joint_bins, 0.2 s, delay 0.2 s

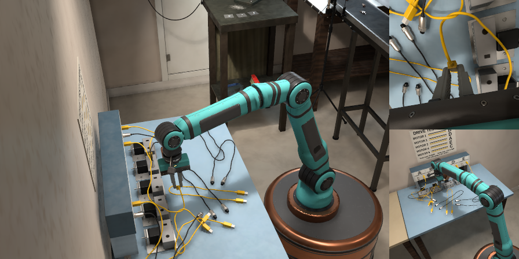R joints -11 16 79 4 87 106, 796 160 114, -6 7 -100, 99 -9 -6, 14. Base. Camera 1072 1379 1283, -22 -77 -59, -95 31 -4

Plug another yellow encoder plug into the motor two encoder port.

140 132 130 167 118 107 0 128 128 128
